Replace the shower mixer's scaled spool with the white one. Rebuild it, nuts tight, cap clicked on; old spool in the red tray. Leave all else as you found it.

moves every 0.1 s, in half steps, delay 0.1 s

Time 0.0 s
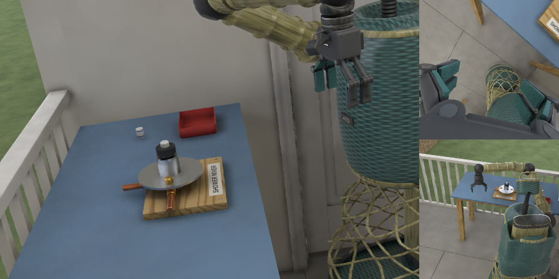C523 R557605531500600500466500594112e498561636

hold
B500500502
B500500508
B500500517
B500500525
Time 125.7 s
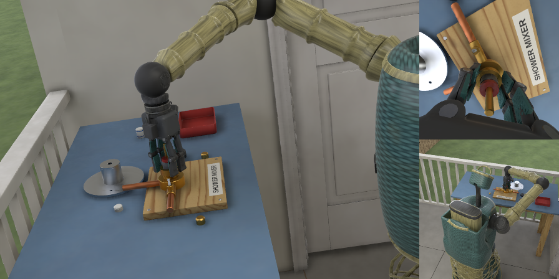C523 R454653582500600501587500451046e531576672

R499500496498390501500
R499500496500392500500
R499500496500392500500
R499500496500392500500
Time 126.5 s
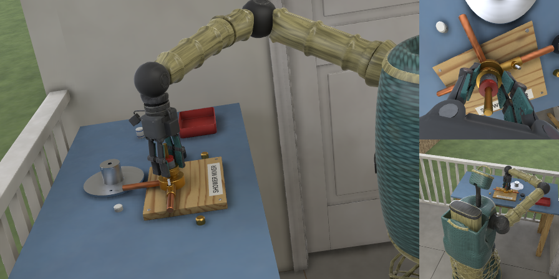C523 R453653582500600500555500583046e528588677

R501500497500390500500
R501500497500390500500
R501500497500412500500
R502500499500454500500
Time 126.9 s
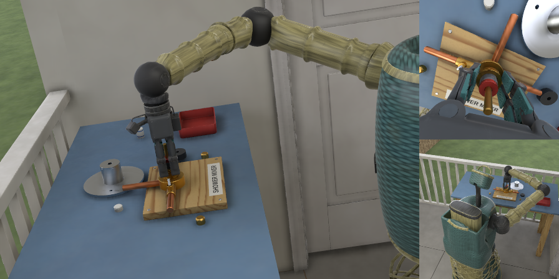C523 R453653582500600500474500597046e526595678

hold
hold
R500500500500500500510
R500500500500500500508
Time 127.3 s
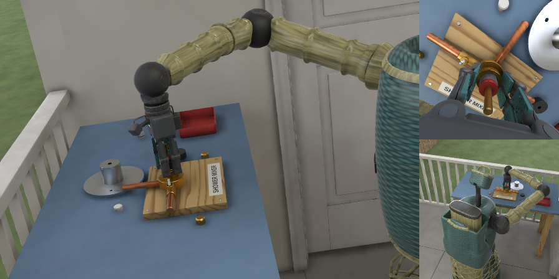C523 R453653582500600500468500595046e526596678

hold
hold
R502500499500506500500
R502500499500540500500
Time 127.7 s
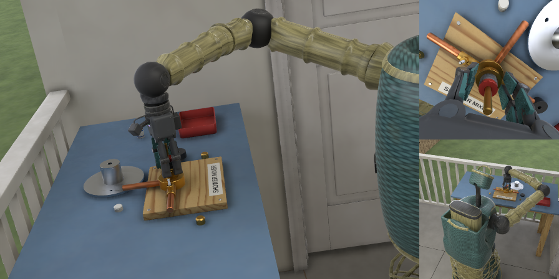C523 R454653582500600500470500595054e526596678

R499500498500580500500
R499498498500602500500e505480496
R499498498500606500500
R500500500499608498500
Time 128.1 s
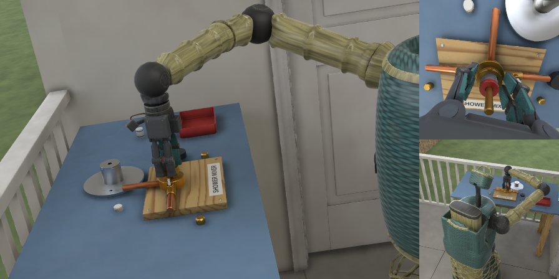C523 R454653582500600500536500593054e527591677

R500498500500608500500
R502500499500606500500
R501498497500606500500
R500500500500606500500
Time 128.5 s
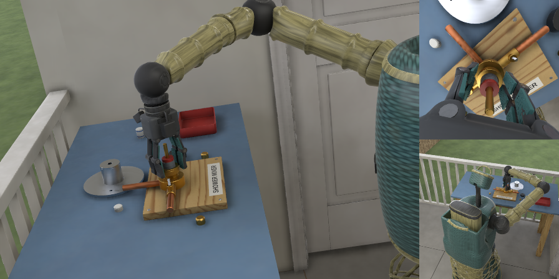C523 R454653582500600500588500548054e528586676

R500498500500606500500
R500498500498606501500
R499498498498608501500e508472491
R502500499500608500500
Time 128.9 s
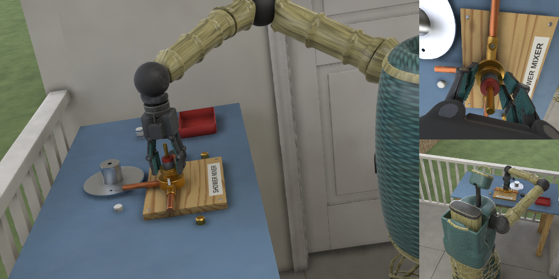C523 R454653582500600500592500461054e531577673

R500500500500606500500
R499500498500606500500
R499498498500606500500
R500498500500608500500
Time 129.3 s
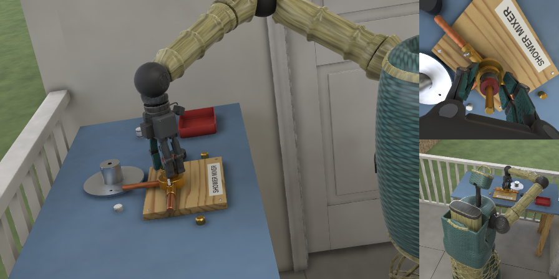C523 R453653582500600500546500411054e532571670

R502498499500610500500
R501498497500610500500
R499500498500610500500
R500500500500612500500
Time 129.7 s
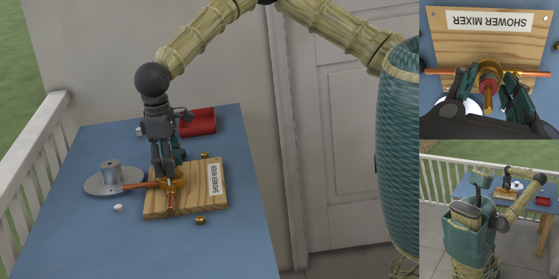C523 R453653582500600500466500406054e535562665

R502498499500612500500
R499498498500612500500
R499498498500612500500
R500500500500602500500
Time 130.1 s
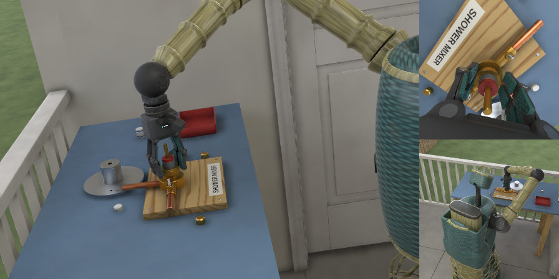C523 R453653582500600500404500473054e538549654

R502498499500560500500
R500498500500520500500
hold
hold
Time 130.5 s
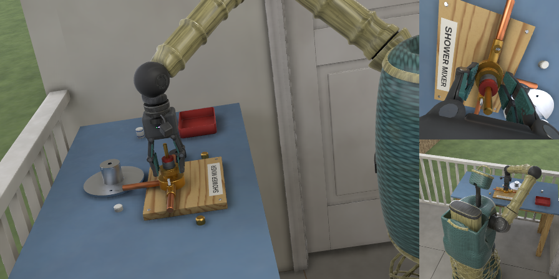C523 R453653582500600500400500500054e540546650

R502500499500498500460
R502500499500500500460
R500500500500500500460
R500500500500500500490
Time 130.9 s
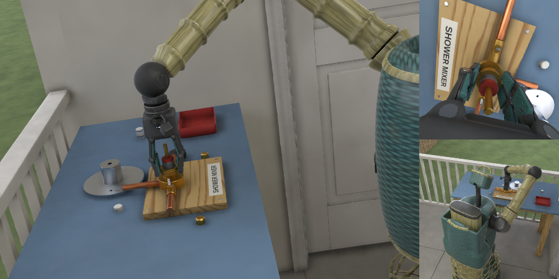C523 R454653582500600500400500499047e540546650

R499500498500490500490
R499500498500448500490
R500500500500408500500
R498500501500390500500
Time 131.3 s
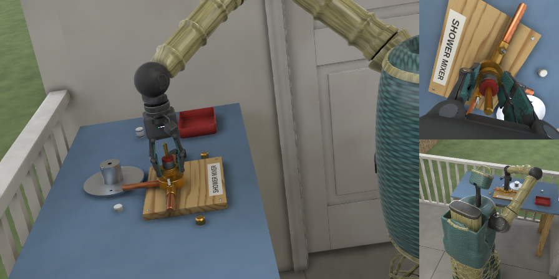C523 R454653582500600500406500465046e538550655

R498500501500388500500
R497500499498388501500
R497500499498386501500
R497500499500386500500
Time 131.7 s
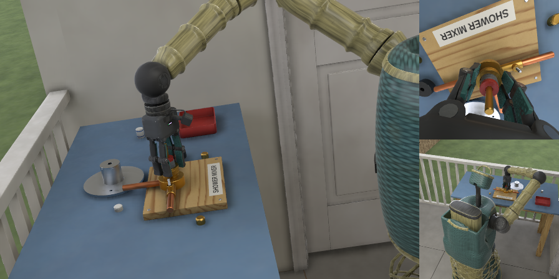C523 R454653582500600500463500407046e535561664

R497500497500388500500
R497500497498390501500
R497500497498390501500
R497500497498392501500
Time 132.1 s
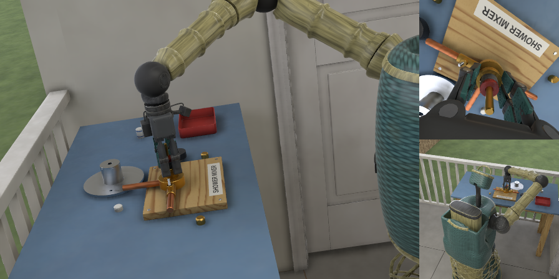C523 R454653582500600501534500406046e533568669

R497500497498392501500
R497500497498392501500
R497500497498392501500
R497500497498392501500
